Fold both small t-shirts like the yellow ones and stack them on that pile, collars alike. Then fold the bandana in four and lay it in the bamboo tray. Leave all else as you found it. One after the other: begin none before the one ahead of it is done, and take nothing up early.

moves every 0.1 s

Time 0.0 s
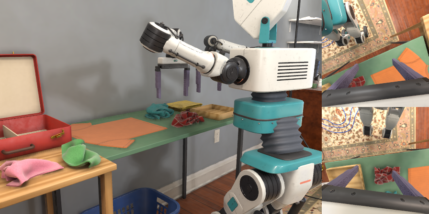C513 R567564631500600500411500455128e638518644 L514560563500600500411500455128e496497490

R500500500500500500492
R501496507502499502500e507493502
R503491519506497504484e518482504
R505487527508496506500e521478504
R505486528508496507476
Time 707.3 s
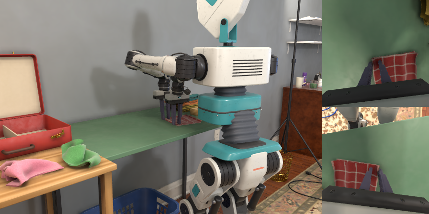C513 R522611630498600509410502456023e586528663 L508610659505600497590497544024e468521599

R502503501500500500495 L501504500499500501494
R503503501 L502504500
R503504501500500500494 L501504500499500500495
R503504502 L502504501
R502504501500500500495 L502504501500500500494
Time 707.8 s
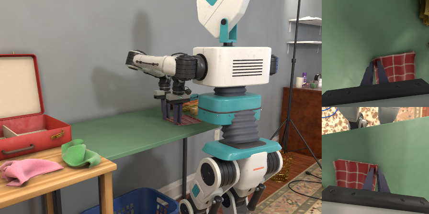C513 R523611630498600509410502456014e587528664 L509610659505600496589497545015e469521600

R503504501 L502504501
R504504501500500500497 L502505501499500500496
R504504501 L503504501
R504505500 L503505501
R504505500499499499500 L502504501
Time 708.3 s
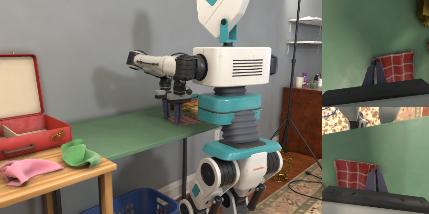C513 R524610631497600509410501456006e588527665 L510610659505600496589497545008e470521601

R504504500 L502504501
R503504500499500499490
R502505500500500499500
hold
hold
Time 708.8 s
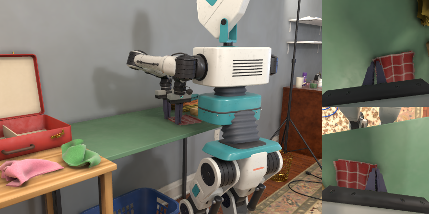C513 R525610631497600509410502456003e589527665 L511610660505600496589498545007e470521601

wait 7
R502504499
R502503499 L500503501
hold
R501502499
L500502500
R501502499
hold
L499503501
hold
hold
hold
hold
hold
hold
L500500500
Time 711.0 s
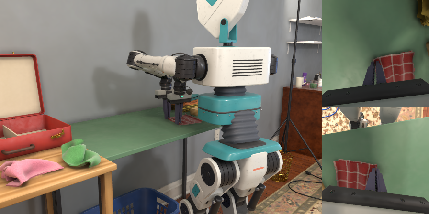C513 R525610632498600509410502456003e589527665 L511610660505600496589497545007e470521601

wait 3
L500500500
hold
L500501500500500500490
hold
hold
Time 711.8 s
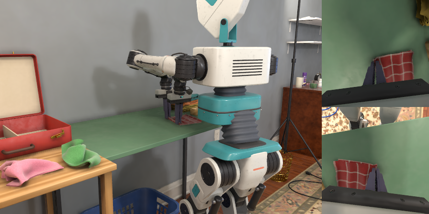C513 R525610632498600509410502456003e589527665 L511609659505600496589497545006e470520601

L499501500500500500514
L499501500500500500510
hold
hold
hold
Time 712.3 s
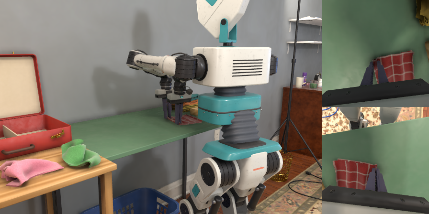C513 R525610632498600509410502456003e589527665 L511609659505600496589497545014e470520601

L500501500500500500497
hold
hold
L500500500500500500494
L500500500500500500494
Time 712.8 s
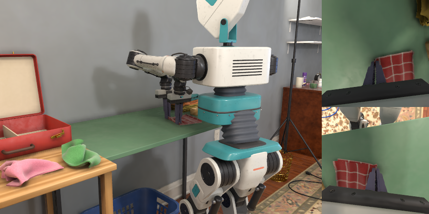C513 R525610631498600509410502456003e589527665 L511609660505600496589497545005e470520601

hold
hold
hold
L500501500500500500490
hold
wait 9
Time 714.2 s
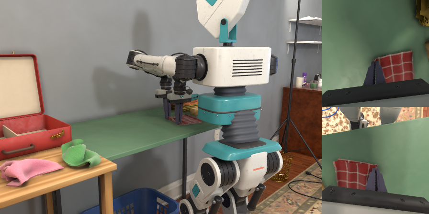C513 R525610631498600509410502456003e589527665 L511609659505600496589497545004e470520601

R502495500 L501497501500500501500
R504488502 L502492503
R505484503 L504488503501500501500
R505484503500499500500 L505486503
R504484503 L506485503
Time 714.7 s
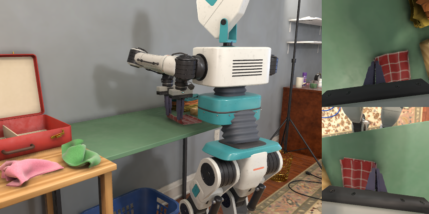C513 R527604632497600509411502455003e591524666 L512605661504600497589498545004e471518601

R505485503 L506485503500499501500
R506485503500500500500 L506485503
R507485503 L506484503
R507485504500499500500 L506485503500499500500
R508485504 L507485503
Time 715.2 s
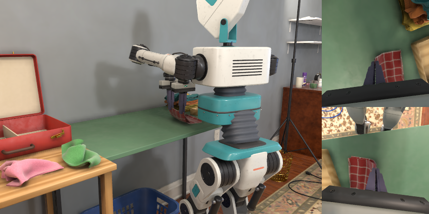C513 R531595635497600509411501454003e595519669 L516596662503600497589499546004e473513603

R508485504500499500500 L508485504
R509485504500499501500 L508485504500499500500
R509485504499499501500 L508485504
R509486504499499500500 L509485504499499501500
R510487505 L509486504499499501500
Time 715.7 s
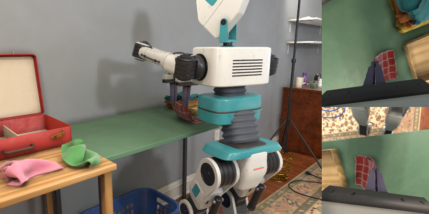C513 R535588637496600508412500452003e601515671 L520588664502600497588500547004e477510605

R511486505500499500500 L508487504
R511486505500498500500 L508487504500498500500
R511487505500497500500 L509487504500497500500
R511487505500497500500 L511487505500497500500
R512487506500498500500 L511487504500497500500
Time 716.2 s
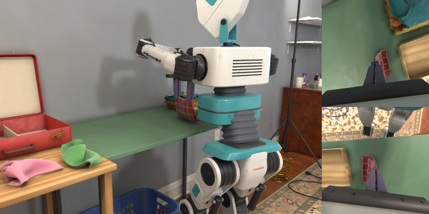C513 R541580639495600508414500449003e609511673 L525581667502600496586500551004e482506608

R513488506500498499500 L510487504
R513488506500497499500 L510487505500498500500
R514488506500497500500 L511488505500497500500
R515488506500497500500 L512489505500497500500
R515489507500497500500 L512489505501497500500
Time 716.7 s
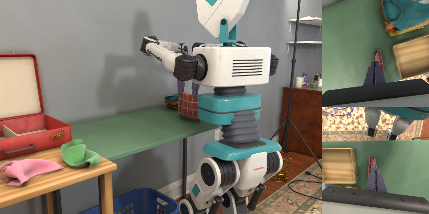C513 R549573643494600508417500444003e617509675 L532573669502600496583501555004e487503610

R515491507500497499500 L512490505501497500500
R515492507500497499500 L512491505500496500500
R515492507500496500500 L512492505500496500500
R516492508500496500500 L513493505500496500500
R517493508500496499500 L513493505500495500500
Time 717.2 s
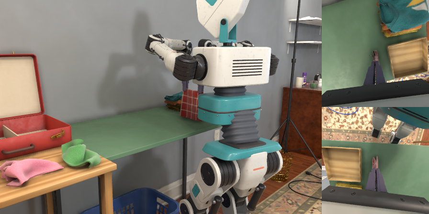C513 R558568647494600508421500439003e627508677 L539569672502600497579501561004e493501613

R517493508500495499500 L513493505500495500500
R517494508500495500500 L513494505500495500500
R518495508500496500500 L514495504500496500500
R518496508500496500500 L514495504500496500500
R511497505 L508497503
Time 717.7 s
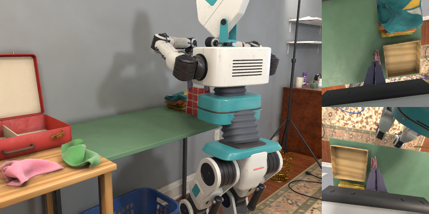C513 R567565651493600507427500432003e639509677 L546565674502600497574501568004e500500615

hold
R499500500500500499500
hold
hold
hold
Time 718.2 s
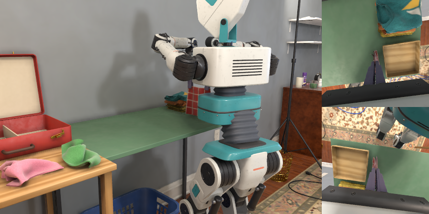C513 R568565652494600507427500432003e640509677 L546565675502600497574501568004e501500616

R500500500
hold
hold
hold
hold
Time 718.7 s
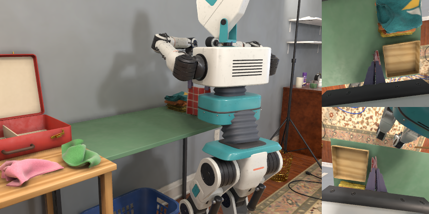C513 R568565652494600507427500432003e640509677 L546566675502600497574501568004e501500616

hold
hold
hold
hold
hold
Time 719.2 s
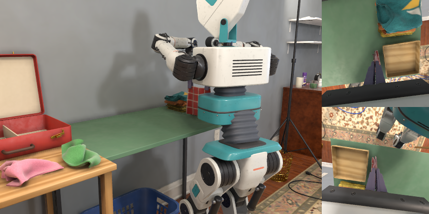C513 R568565652494600507427500432003e640509677 L546566675502600497574501568004e501500616

hold
hold
hold
R499500500 L499500500500499500500 B500500499
R499500500500499500500 B500500497
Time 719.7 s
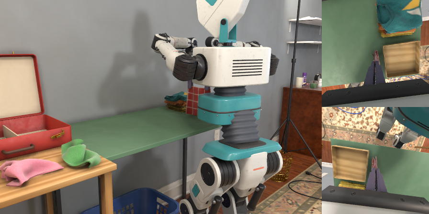C513 R568565652494600507426500432003e640509677 L546565675502600497573501568004e501500616

R499500500e500496499 L499500499 B500500496
R499500500 L498500499 B500500494
R497500499 L497500499500499500500 B500500493
R496500499500499500500 L496500499 B500500491
R496500499500498500500 L494500498500498500500 B500500490
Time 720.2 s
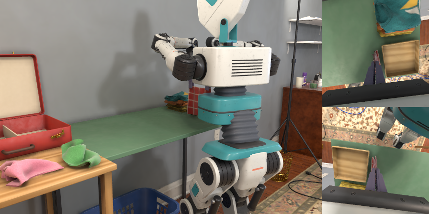C513 R569565652494600507426500433003e641508675 L547566675502600497574501567004e501500617

R495500499500498500500 L493500498 B500500489
R494500499500498501500 L492500497500498500500 B500500488
R493500499500498500500 L491500497500498500500 B500500486
R493500498500497500500 L491500497500497500500 B500500484
R492500498500497500500 L490500496500497500500 B500500483
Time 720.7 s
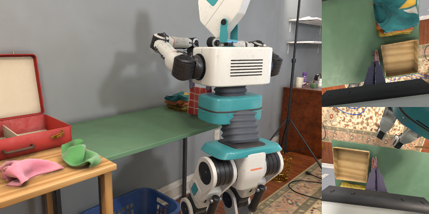C513 R570565652494600507425500433003e644508673 L549566676502600497575500566004e499499620

R491500498500497501500 L488500496500497500500 B500500483
R489500498500497500500 L487499496500497500500 B500500482
R489500498500497500500 L486499495500496500500 B500500480
R489500498500496500500 L486500495500496500500 B500500479
R488500498500496501500 L485500495499496500500 B500500479
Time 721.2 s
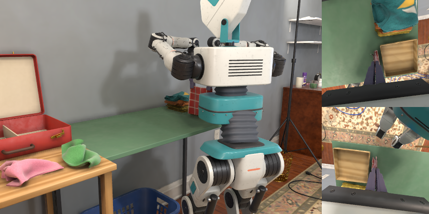C513 R570565652494600507425500434003e646508669 L550566676502600497575500566004e496499623

R487500497500496500500 L484500494499496500500 B500500478
R487500497500496500500 L483500494500496500500e486495491 B500500478
R487500497500495500500 L483500494500496500500 B500500477
R486499498500495501500 L483500494500496500500 B500500476
R486499498500496500500 L483500494500495500500 B500500476
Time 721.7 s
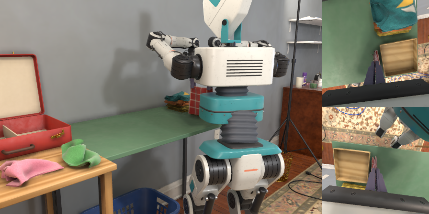C513 R571565652494600507424500435003e648508664 L550566676502600497576500565004e494497627

R485500497500496500500 L482500494500495500500 B500500476
R485500497500495500500 L481500494499495500500 B500500476
R485500498500495501500 L481500493499495500500 B500500476
R485500498500495501500 L481500493500495500500 B500500476
R485500497500495500500 L481500494500495500500 B500500476
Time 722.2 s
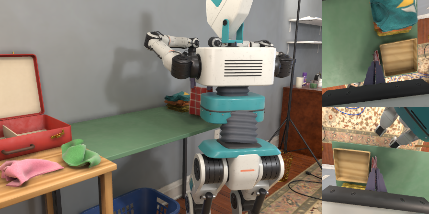C513 R571565652494600507424500435003e649508659 L550566676503600497576500565004e490497630

R485500496500495500500 L481500494500495500500 B500500476
R485500497500495500500 L481500494500496501500 B500500476
R486500497500495500500 L482499494500496501500 B500500476
R486500497500495500500 L482500494499495500500 B500500477
R485500497500495501500 L481500494499495500500 B500500478
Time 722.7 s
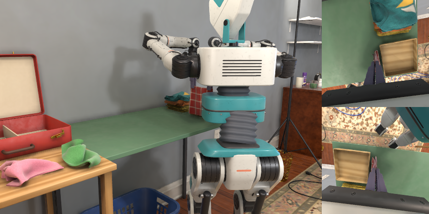C513 R571565652494600507425500434003e649508654 L550566676502600496576501565004e488497634

R485500498500496501500 L481500494500495500500 B500500479
R486500498500496500500 L483500494500495500500 B500500479
R487500498500496500500e487497500 L483500494500496500500 B500500480
R488500497500496500500e488495499 L484500494500496500500 B500500481
R488500497500496500500e488499500 L485500494500496500500 B500500482
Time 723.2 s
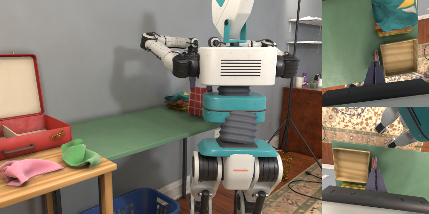C513 R570565652494600507425500434003e649507649 L549566676503600497575500566004e485498637

R488500498500496500500e489500500 L485500495500496501500 B500500483
R489500498500496500500 L486500496500496501500 B500500485
R490500498500496500500 L486500495499497500500 B500500486
R490500498500497500500 L487500495499497500500 B500500487
R491500498500497501500 L489500496500497500500 B500500488
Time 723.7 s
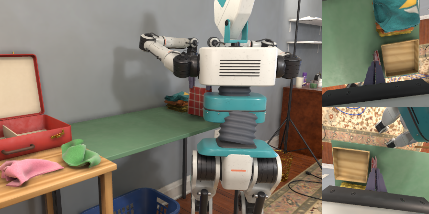C513 R569565652494600507425500433003e648507645 L548566675502600497575501566004e483499639

R492500498 L490500497500497500500 B500500489
R493500499500498500500 L491500497500498500500 B500500490
R493500499500498500500 L492500497500498500500 B500500492
R494500499500498500500 L493500498500498500500 B500500494
R494500499500498500500 L493500498500498500500 B500500496
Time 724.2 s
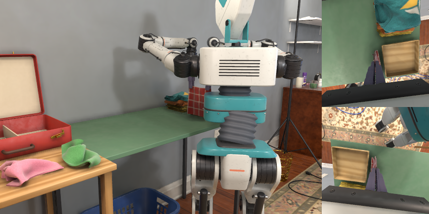C513 R568565652493600507426500433003e648507643 L547566675502600497574500567004e481499639

R496500499500498500500 L494500498 B500500497
R497500499 L496500499500499500500
R499500499 L499499498
R499500497 L499499496 B503500500
R499499494 L499500494 B506500500
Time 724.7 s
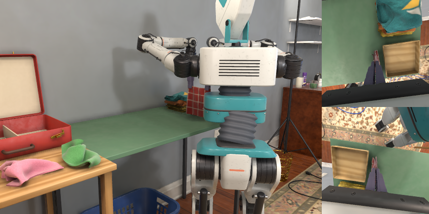C513 R568565651493600507427500432003e647507643 L546565674502600497574500568004e480500639

R498500493 L498501493 B508500500
R499500492 L499500493 B508500500
R499500493 L499499494e498496497 B507500500
R499500496 L499500496 B505500500
hold
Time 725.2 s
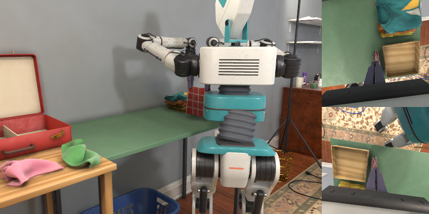C513 R568565652493600507427500432003e647506647 L546565675502600497574500568004e478499641

hold
hold
hold
hold
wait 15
R505503504 L505502504
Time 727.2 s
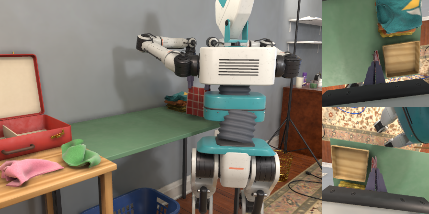C513 R567565652493600507427500432003e647506647 L546566675502600497574500568004e478499641

R510506508 L510504509
R512507511 L513505511
R512507511 L512506510
R511507510 L511506510501499499500
R511508510 L511506510
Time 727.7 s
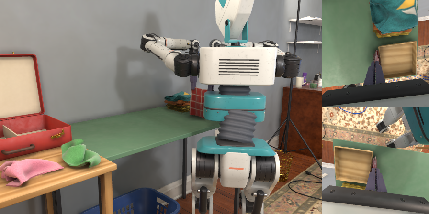C513 R573569657493600507427499432003e653509648 L552568680503600497573500568004e484499646

R511508510 L511507510
R511508510 L511508510
R510508510 L511508510
R510508510 L511508510
R511509510 L510509510
